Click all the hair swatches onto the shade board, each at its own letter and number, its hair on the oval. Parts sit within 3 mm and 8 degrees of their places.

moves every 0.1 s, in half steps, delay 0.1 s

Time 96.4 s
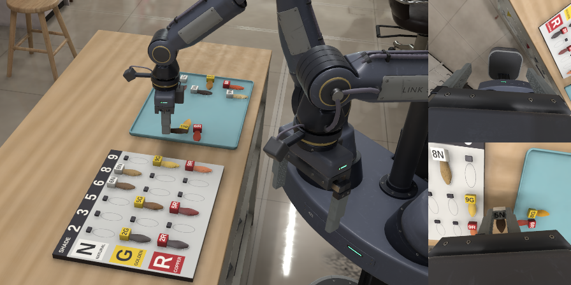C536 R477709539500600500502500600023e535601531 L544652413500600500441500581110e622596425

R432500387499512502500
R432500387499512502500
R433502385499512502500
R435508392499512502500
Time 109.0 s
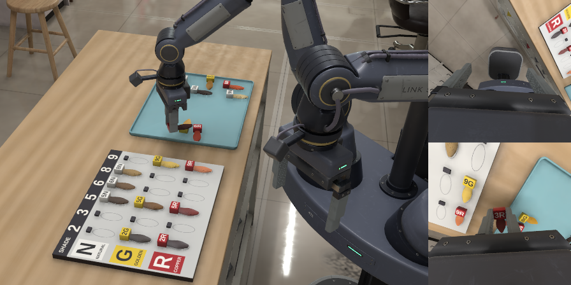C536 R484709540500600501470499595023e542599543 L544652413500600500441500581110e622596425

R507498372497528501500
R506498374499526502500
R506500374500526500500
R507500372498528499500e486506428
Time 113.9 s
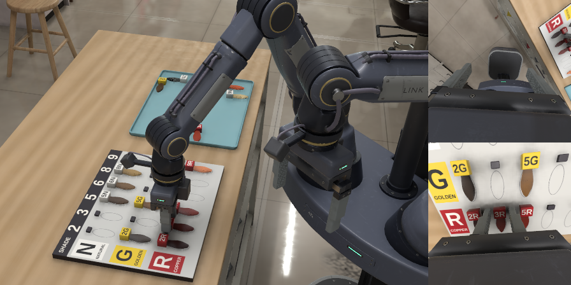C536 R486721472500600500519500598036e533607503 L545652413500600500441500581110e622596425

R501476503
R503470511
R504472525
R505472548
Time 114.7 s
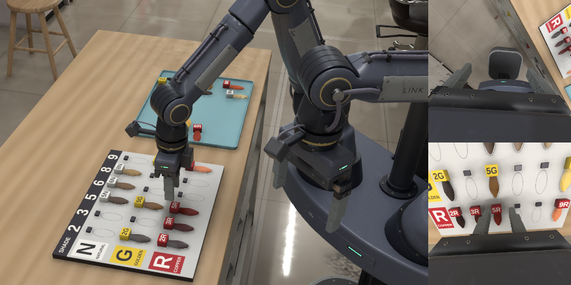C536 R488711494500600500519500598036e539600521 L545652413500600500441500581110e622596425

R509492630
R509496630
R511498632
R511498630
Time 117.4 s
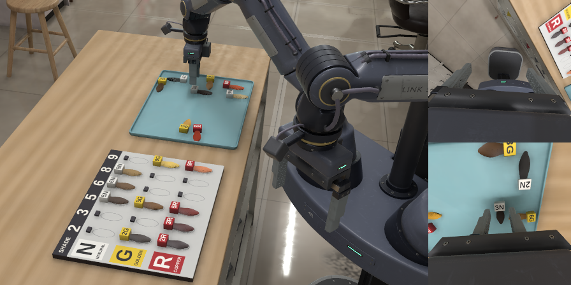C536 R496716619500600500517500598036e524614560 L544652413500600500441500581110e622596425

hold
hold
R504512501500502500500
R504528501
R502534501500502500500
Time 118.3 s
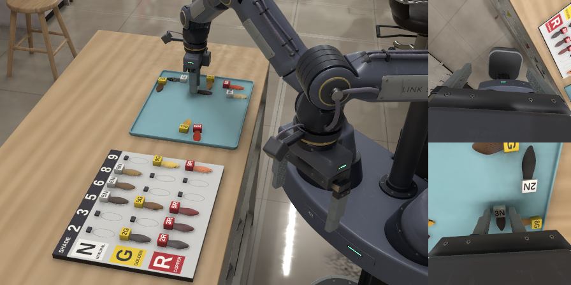C536 R497724619500600500519500598036e521618562 L544652413500600500441500581110e622596425

hold
hold
R502498501500500500464
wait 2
R503498499
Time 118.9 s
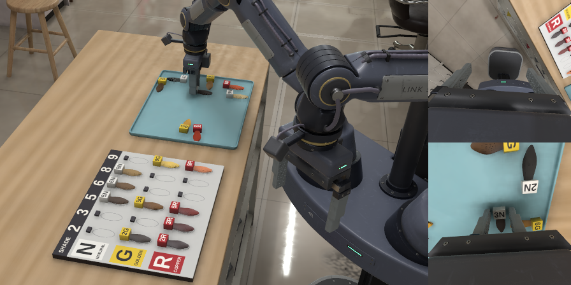C536 R497724619501600500519500598036e521618562 L544652413500600500441500581110e622596425

hold
hold
hold
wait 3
R503482499
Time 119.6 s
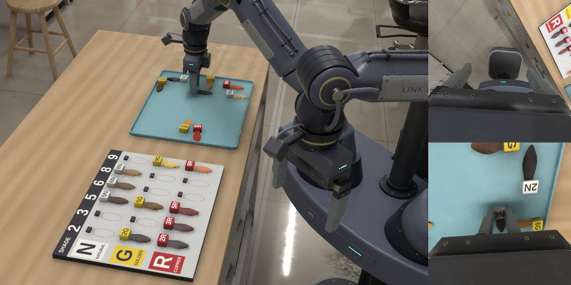C536 R497724619500600500519500598023e521618562 L544652413500600500441500581110e622596425

R503464499
R499456489
R493458477e515476475
R485462455e518472466
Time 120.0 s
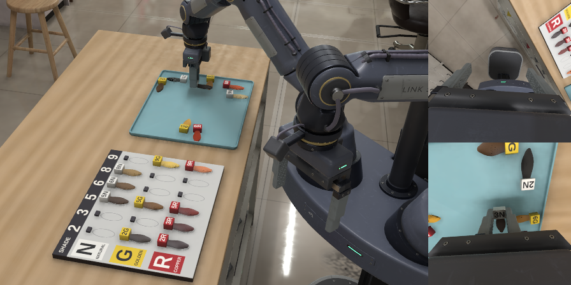C536 R496717617500600500519500598023e524614559 L544652413500600500441500581110e622596425

R479466432
R470470408
R463474391
R458482379
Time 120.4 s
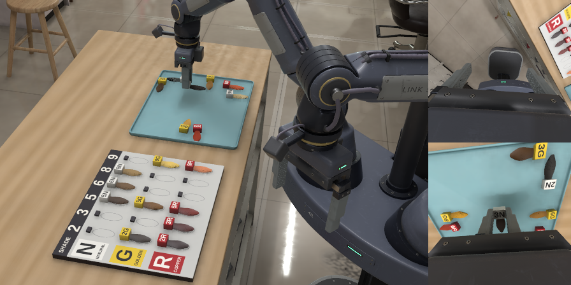C536 R489710598500600500519500598023e530606550 L544652413500600500441500581110e622596425

R458488379
R457492376
R457496376
R457500376
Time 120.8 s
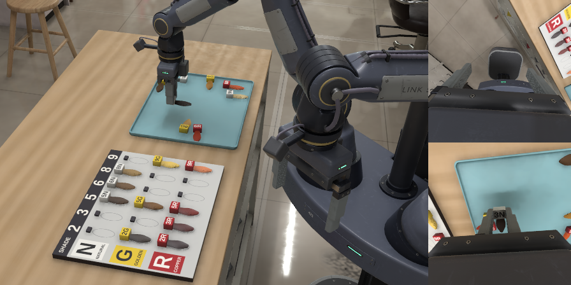C536 R479709572501600500519500598023e534602543 L544652413500600500441500581110e622596425

R457498376e489500452
R458498374e484504446
R458498374e481508443
R457498376499500502500
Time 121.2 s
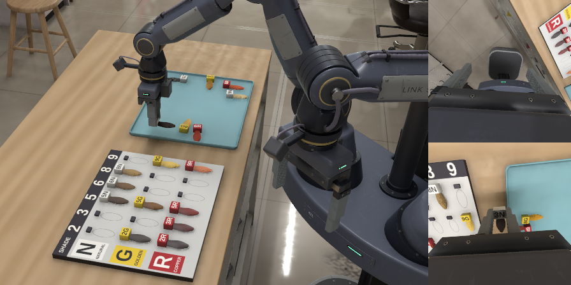C536 R470709546501600500519500598023e531603532 L544652413500600500441500581110e622596425

R457498376
R458498379
R457498376
R458500374
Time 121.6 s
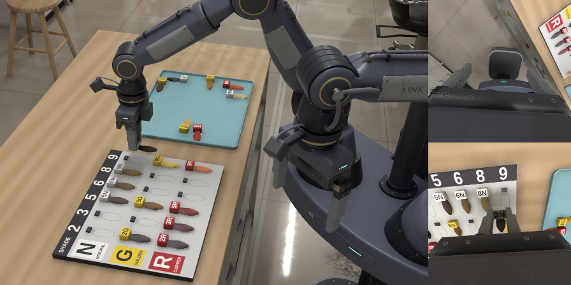C536 R460709519500600500519500598023e526607519 L544652413500600500441500581110e622596425

R457500376
R458504379
R460508385
R466516400
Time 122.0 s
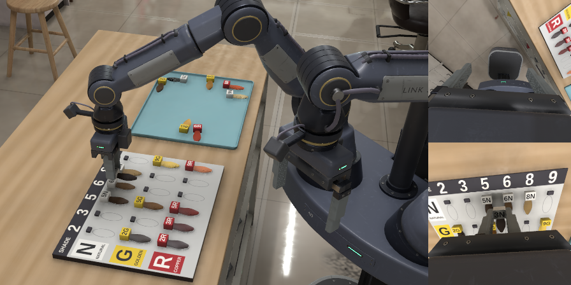C536 R451710493500600500519499598023e520616505 L544652413500600500441500581110e622596425

R474522422
R481524449
R489524469
R496518488
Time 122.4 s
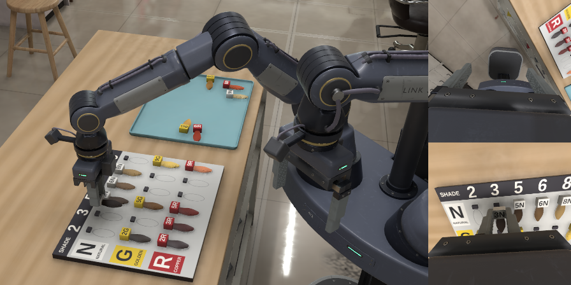C536 R446716481500600500519500598023e515624498 L544652413500600500441500581110e622596425

R499512497
hold
hold
hold
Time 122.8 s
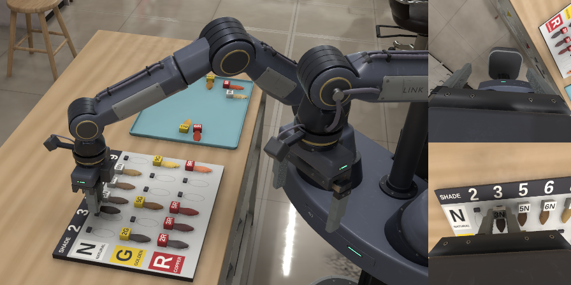C536 R446717480500600500519500598023e515625497 L545652413500600500441500581110e622596425

R504506501
R504516501
R502518501e496512488
R500516500
R503516499
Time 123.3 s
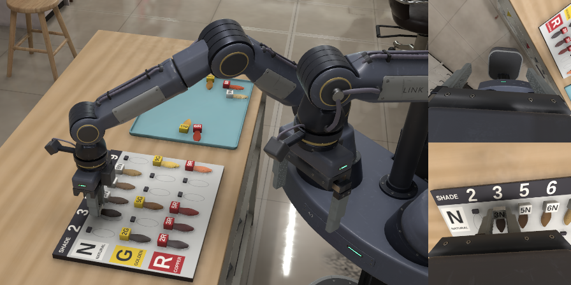C536 R446721480500600500519500598023e514627496 L544652413500600500441500581110e622596425

R504518501
R504522501
R504528501
hold
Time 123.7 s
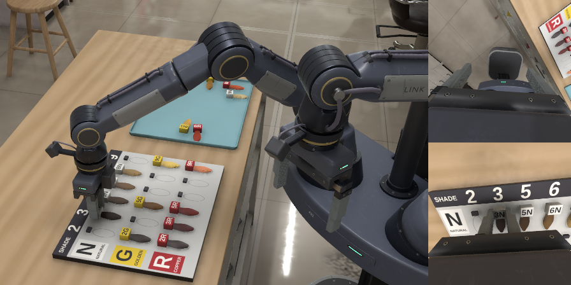C536 R446722480499600500519500598023e514627496 L545652413500600500441500581110e622596425

R502528501
hold
hold
R502512501
R504498501
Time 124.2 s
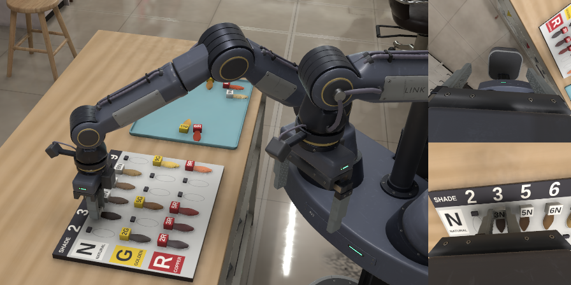C536 R446722480499600500519500598023e514628496 L545652413500600500441500581110e622596425

R504494501
hold
hold
hold
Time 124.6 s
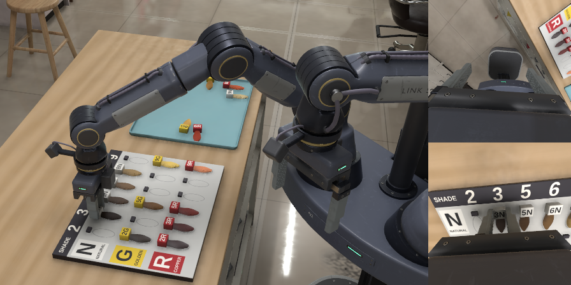C536 R446722480500600500519500598023e514627496 L544652413500600500441500581110e622596425

R502494501500500500513
hold
hold
hold
hold
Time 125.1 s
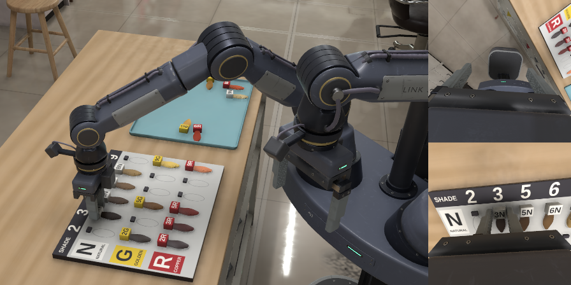C536 R446721480500600500519500598036e514627496 L545652413500600500441500581110e622596425

hold
hold
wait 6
R504488501
R503476503
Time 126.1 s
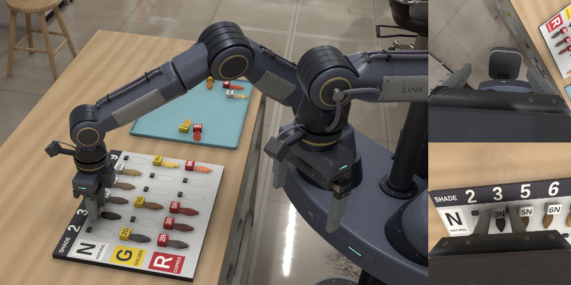C536 R446721480500600500519500598036e514627496 L544652413500600500441500581110e622596425

R507468511
R514470522
R528472543500498500500
R539474566
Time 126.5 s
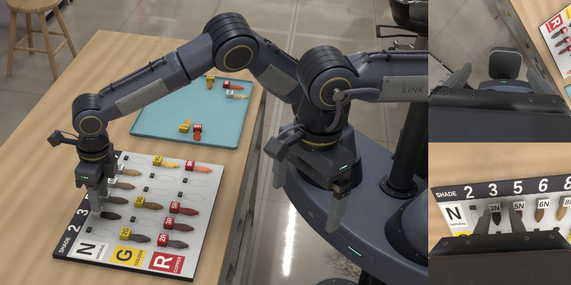C536 R449715485500600500519500598036e518621500 L544652413500600500441500581110e622596425

R552478589500498500500
R562482605
R568486618501498498500
R570490618501496498500
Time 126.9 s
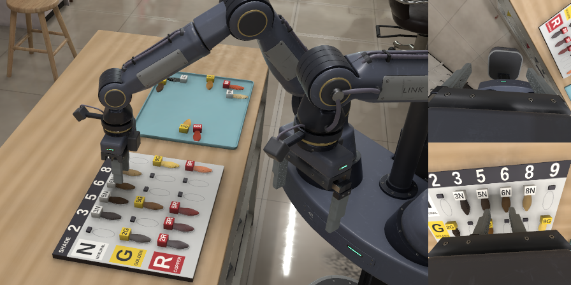C536 R461711506500600500517500599036e526608513 L545652413500600500441500581110e622596425

R571494621
R571496623500498500500e542466569
R571498621500498500500
R570500618
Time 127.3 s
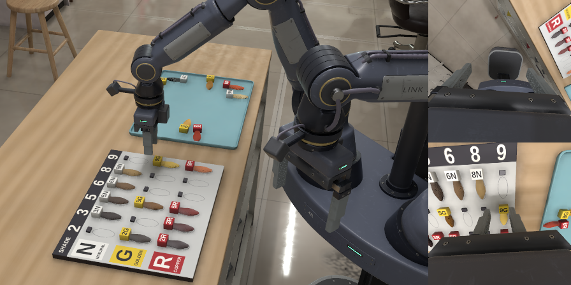C536 R476710532500600499515501599036e536600529 L545652413500600500441500581110e622596425

R568500618502498501500
R569498620503496499500
R571498621
R571498621500498500500
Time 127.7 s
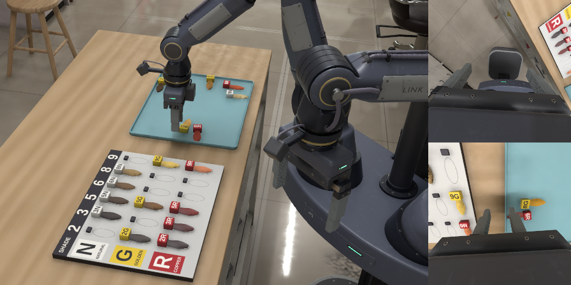C536 R491711558500600500513500599036e545597544 L544652413500600500441500581110e622596425

R570498618500498500500
R571498616
R570502618503496499500
R568506618
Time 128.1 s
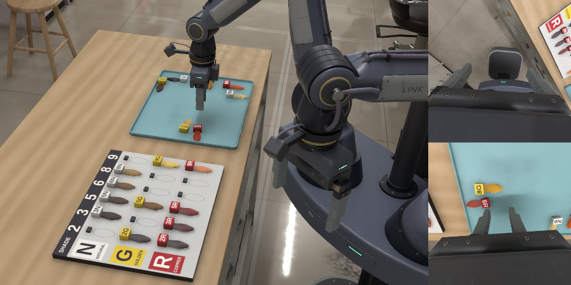C536 R505711582500600500511500599036e552597552 L545652413500600500441500581110e622596425

R569510620
R566514613500498500500
R557516595500496500500
R548516577
